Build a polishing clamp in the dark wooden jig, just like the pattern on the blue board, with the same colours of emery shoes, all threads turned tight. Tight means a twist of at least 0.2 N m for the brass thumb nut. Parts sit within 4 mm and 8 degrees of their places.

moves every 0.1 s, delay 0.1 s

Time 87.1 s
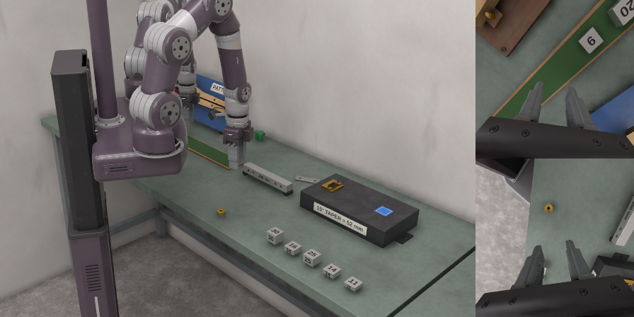C526 R502692638500600500542500591038e485569621 L457715775499600500524500597038e449595745

L564500484500506499500
L564499484500505499500
L562500484500505499500
L555504487500505499500
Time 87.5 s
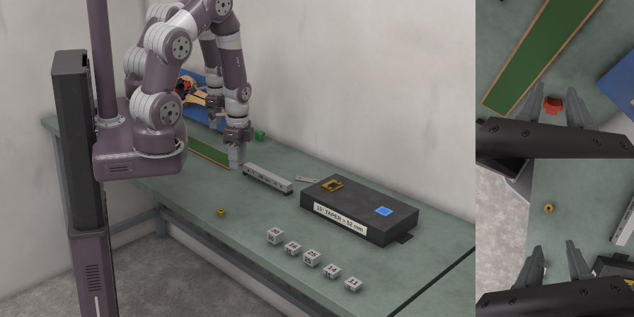C526 R502692638500600500542500591038e485569621 L484715769499600500532500595038e466597739

L545510489499504499500
L528517492
L512521495500501499500
L503513498
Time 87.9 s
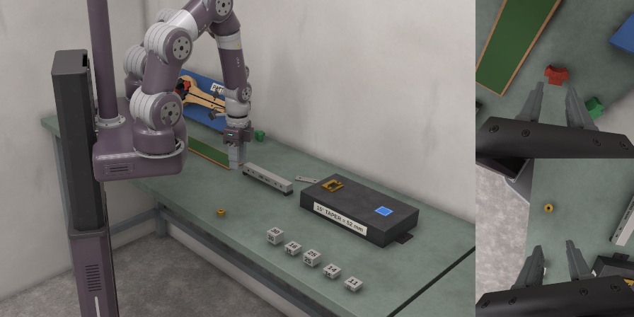C526 R502692638500600500542500591038e485569621 L503719764499600499537501593038e478604735

L500504499
hold
hold
L500505499500500500504
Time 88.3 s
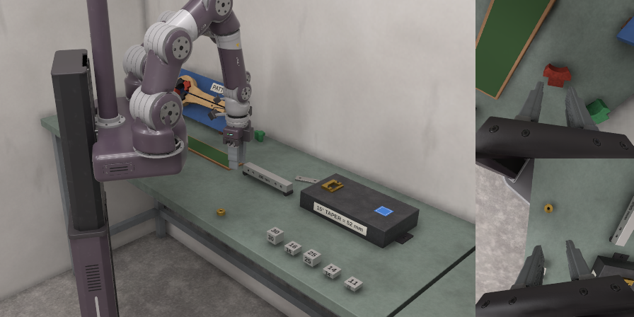C526 R502692638500600500542500591038e485569621 L504723764500600500538500593038e479608735

L500512499
L499514499
L499512499
L499507499
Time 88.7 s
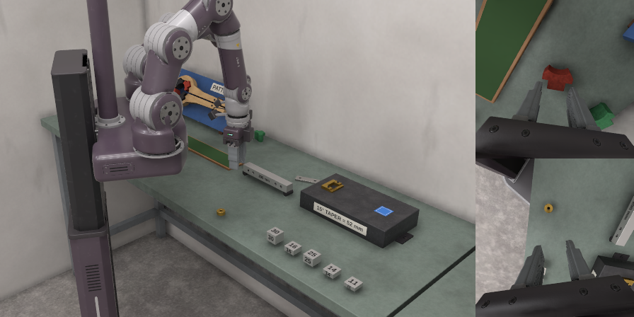C526 R502692638500600500542500591038e485569621 L504727764499600500538501593042e479612736

hold
hold
hold
L499499499500500499460
L499499499500500499460
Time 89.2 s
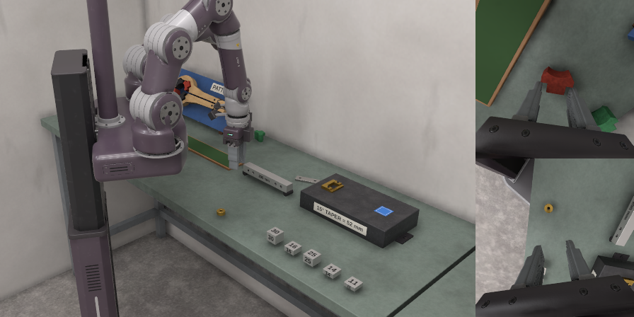C526 R502692638500600500542500591038e485569621 L504730764500600500538500593042e480613736

L499499498500500500463
hold
L500492499
L500479499
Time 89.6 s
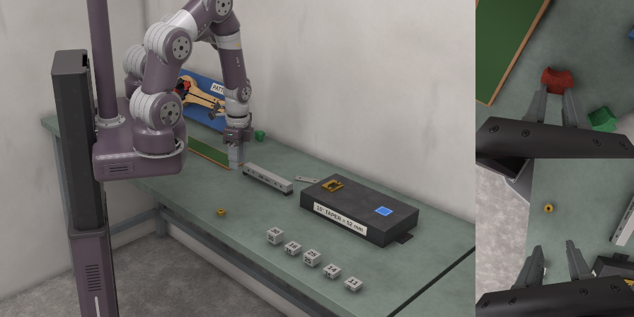C526 R502692638500600500542500591038e485569621 L504730764500600500538500593027e479613736

L499466499
L499457499
L491458501500494500500
L477465504500485501500
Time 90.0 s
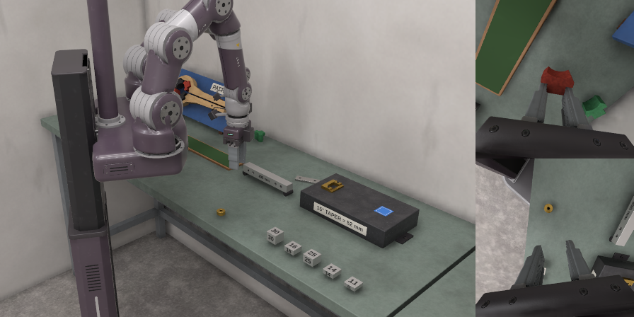C526 R502692638500600500542500591038e485569621 L504717764500600500538500593027e478603734

L460477507500473501500
L445489510500463501500
L437497511500457500500
L434499512500454501500
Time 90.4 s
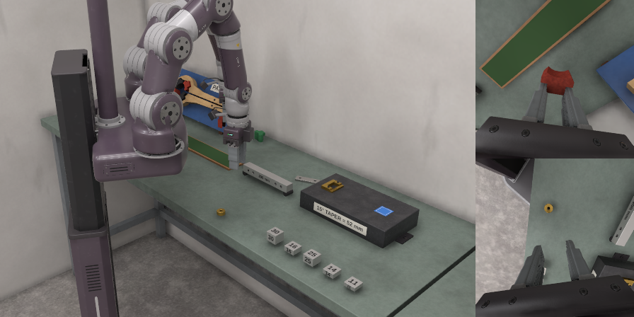C526 R502692638500600500542500591038e485569621 L489707767500600500503500600027e467592736

L433499512500454501500
L433499511500455501500
L434499511500455501500
L434499511500454501500
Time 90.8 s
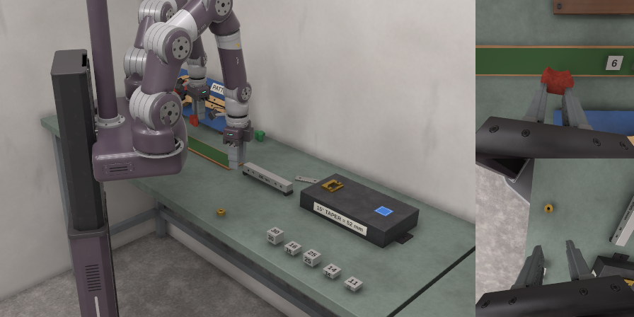C526 R502692638500600500542500591038e485569621 L461707773501600500440501580027e450589741

L433499512500454502500
L433499512500454502500
L434500512500454501500
L434500512500454501500
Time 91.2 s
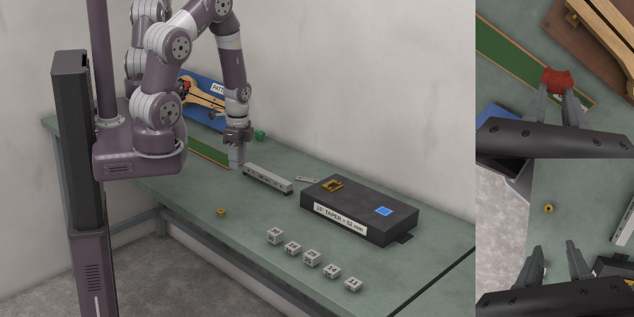C526 R502692638500600500542500591038e485569621 L433707778501600500403501526027e432589745

L434499513500454501500
L434499513500455501500
L433500513500455501500
L433500512500454502500
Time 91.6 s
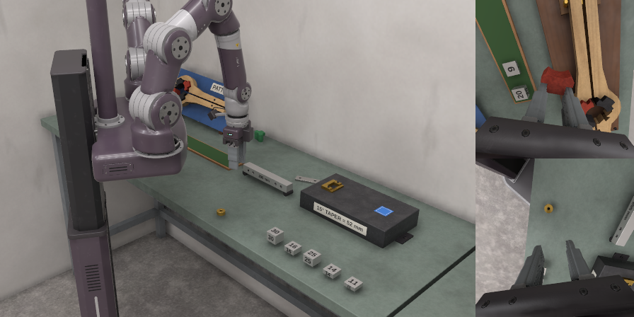C526 R502692638500600500542500591038e485569621 L406707784501600500408501461027e414593746

L433500512500454502500
L434500512500454501500
L437502512500457501500
L443505511500461501500
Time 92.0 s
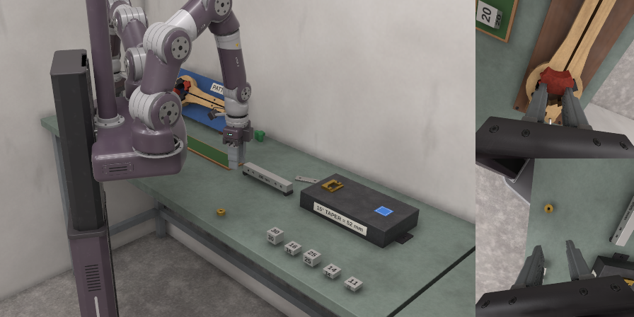C526 R502692638500600500542500591038e485569621 L378707790501600500452500412027e399601746

L458511508500471501500
L476518504500483501500
L490517501501492502500
L497508499501497501500
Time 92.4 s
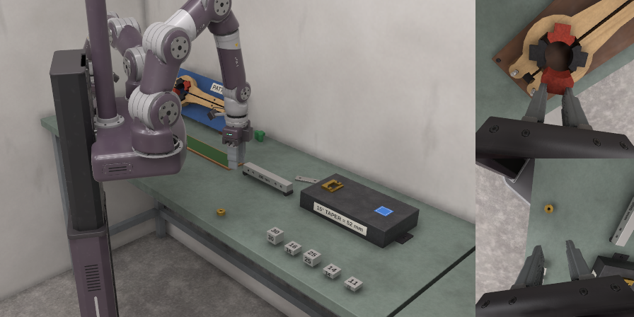C526 R501692638500600500542500591038e485569621 L360712793501600499493499400027e389614746

hold
hold
hold
hold
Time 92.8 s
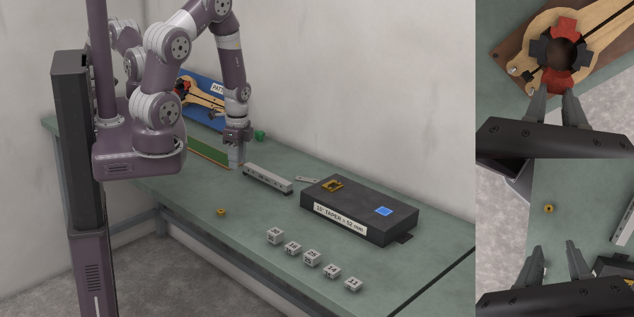C526 R501692638500600500542500591038e485569621 L359714793500600500495500400027e389616746

hold
L502499500
hold
L501499499
hold
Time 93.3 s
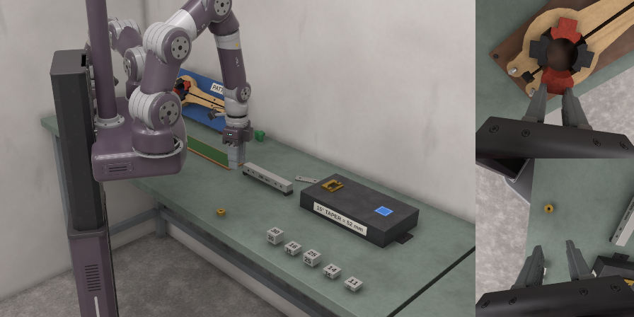C526 R501692638500600500542500591038e485569621 L359714794500600500495500400027e389616746

hold
L500504498
L500508497501500500500
L501510498
L501508499
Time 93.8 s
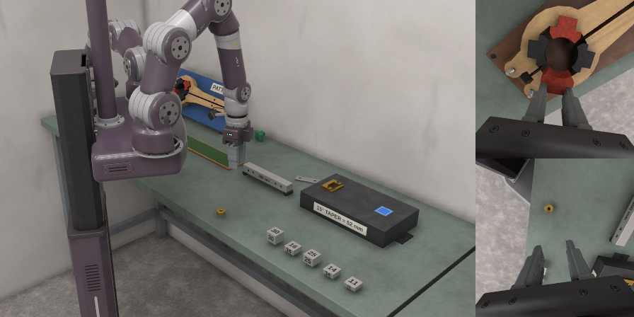C526 R501692638500600500542500591038e485569621 L359717793500600500495500400027e388617746

L500507499
L500507499
hold
L501500499
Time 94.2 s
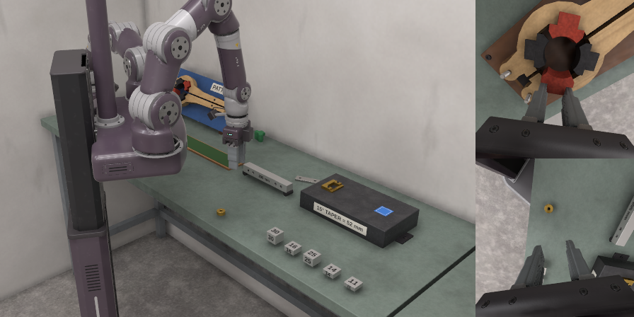C526 R501692638500600500542500591038e485569621 L359721793500600501495501400027e388621746

hold
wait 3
L501498498
hold
hold
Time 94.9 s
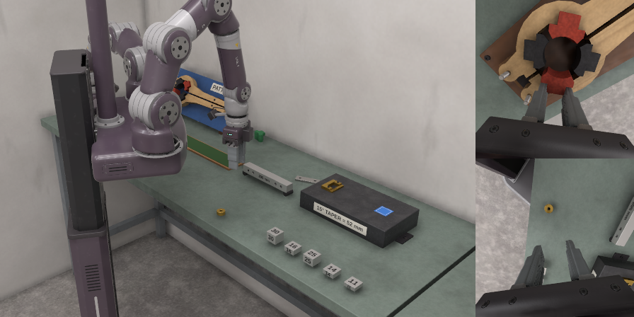C526 R501692638500600500542500591038e485569621 L359721793500600501495501400027e388621746

L501502498
L501506498
L501509498500500500500
L501508498
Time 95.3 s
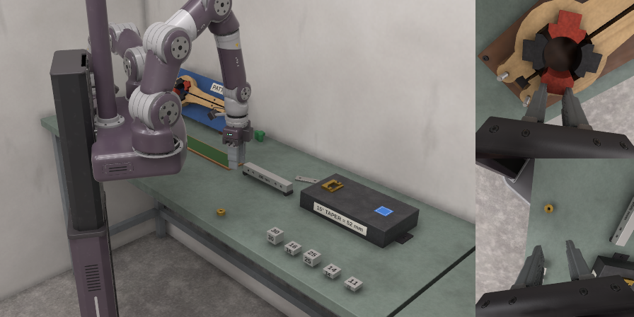C526 R501692638500600500542500591038e485569621 L359723793500600501495501400027e388622746

L501504498
hold
hold
L501500498500500500511
hold
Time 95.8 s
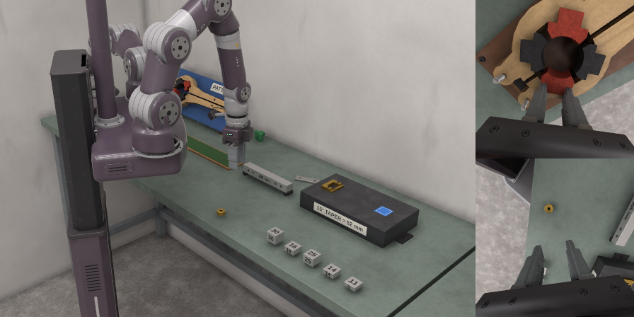C526 R501692638500600500542500591038e485569621 L359724793500600501495501400027e388624746

hold
hold
L502492499500501500500
L505480497499502500500
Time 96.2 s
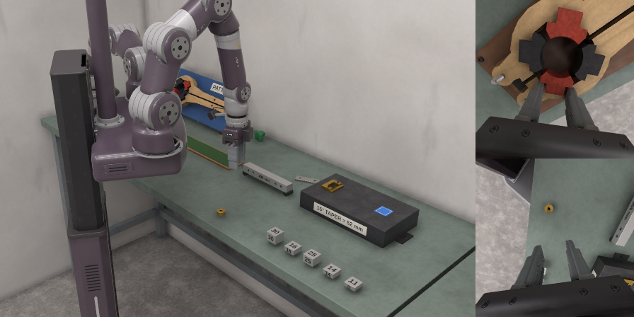C526 R501692638500600500542500591038e485569621 L359725793500600501495501400038e388624746

L517474491499508500500
L535477482499517500500
L550484475500524500500
L559492471500528500500
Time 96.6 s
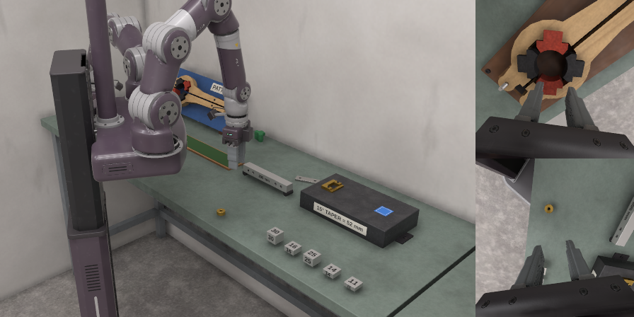C526 R501692638500600500542500591038e485569621 L366717789500600500482500402038e392611746

Re499500501 L563497470499530500500e530470501
L563499470499531499500
L562500469499531499500
L562500468499531499500
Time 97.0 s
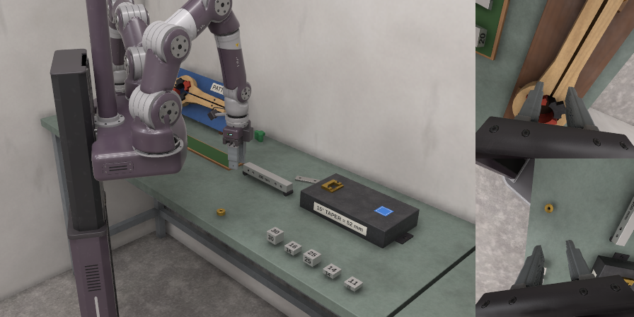C526 R502692638500600500542500591038e485569621 L392715778499600501443500418038e405597745

L563499469499531499500
L563499469500530499500
L563499469500530499500
L562499469499531499500
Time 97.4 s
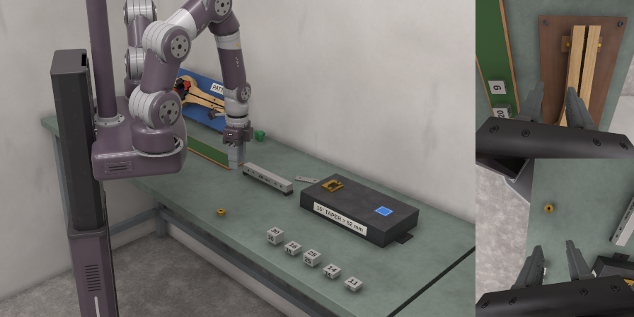C526 R502692638500600500542500591038e485569621 L418715765499600501413500450038e422591744

L562499469499531499500
L562499469500531499500
Re500499500 L561499469500531499500e551500476
L561499470500531500500e550502471
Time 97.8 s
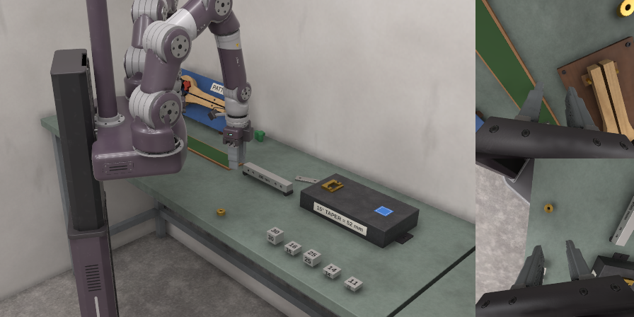C526 R502692638500600500542500591038e485569621 L445715752500600500400500493038e443589741

L562499471500531500500e550502471
L562499471500530500500e548502471
Re502499502 L562500469499530500500e545503471
L562500469499531499500
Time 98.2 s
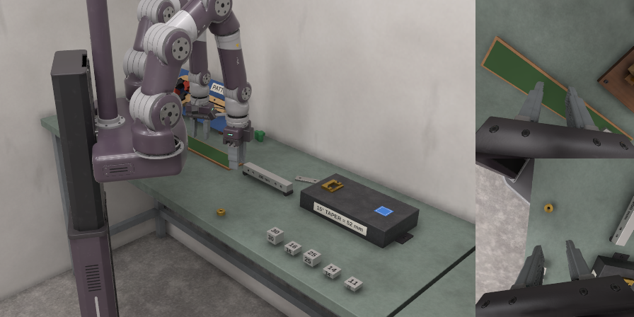C526 R502692638500600500542500591038e484569621 L471715740499600501407499537038e464589728

L562500469499531499500
L562500469499531499500
L563499469499531498500
L563499469499531498500
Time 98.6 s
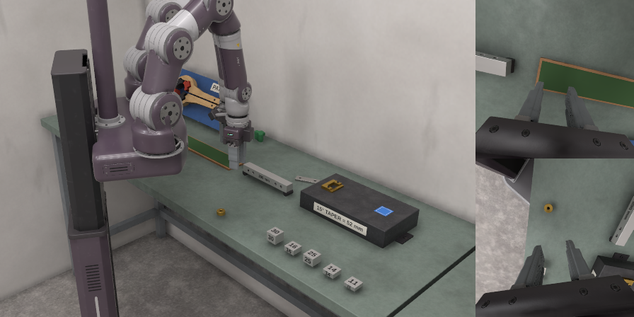C526 R502692638500600500542500591038e485569622 L497715728499600500433499574038e481591715

L563499469499531499500
L563500470499531499500
L563500470499530499500
L563500469499530499500
